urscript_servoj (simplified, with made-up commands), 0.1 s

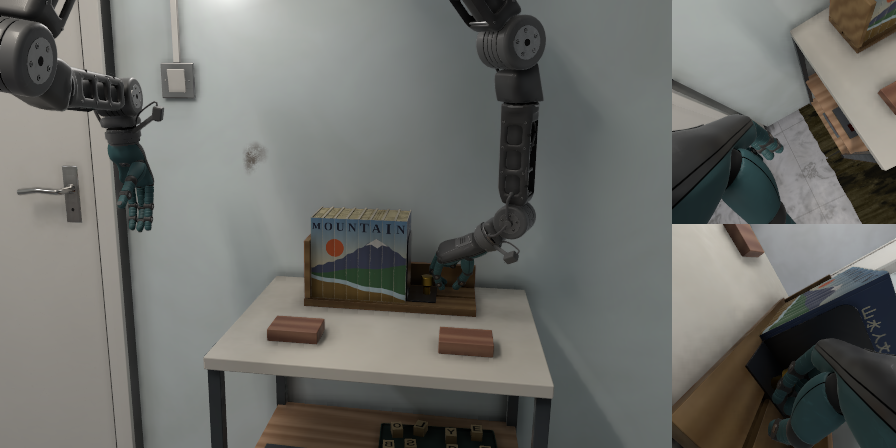R joints 20 49 -113 49 -124 -50 150, 236 -422 46, 44 -3 -90, 30 95 12, 14, tips 15 31 125, 24 62 125, 6 58 124, -10 40 66. L joints -40 18 -6 127 12 -81 1, 171 240 246, -55 11 -83, -80 23 56, 96, tips 15 12 123, 21 -106 124, 4 -106 125, -13 -107 122. Torso joints 716. Base. Camera -1084 67 507, 96 -17 -23, -17 -99 0
right: servoj([0.3423, 0.8611, -1.9654, 0.8637, -2.1607, -0.8654, 2.6209])
right: rq_move(218)
right: set_thumb([0.015, 0.031, 0.125])
right: set_index([0.024, 0.062, 0.125])
right: set_middle([0.006, 0.058, 0.124])
right: set_ring([-0.010, 0.040, 0.066])
left: servoj([-0.7060, 0.3156, -0.1047, 2.2120, 0.2059, -1.4098, 0.0111])
left: rq_move(0)
left: set_thumb([0.015, 0.012, 0.123])
left: set_index([0.021, -0.106, 0.124])
left: set_middle([0.004, -0.106, 0.125])
left: set_ring([-0.013, -0.107, 0.122])
set_torso([0.716])
set_base([0.000, 0.000, 0.0000])

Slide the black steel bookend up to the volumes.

right: servoj([0.3440, 0.8564, -1.9623, 0.8706, -2.1583, -0.8558, 2.6136])
right: rq_move(200)
right: set_thumb([0.015, 0.031, 0.124])
right: set_middle([0.007, 0.072, 0.127])
left: servoj([-0.7063, 0.3177, -0.1011, 2.2131, 0.2084, -1.4107, 0.0098])
set_base([0.000, 0.000, -0.0001])
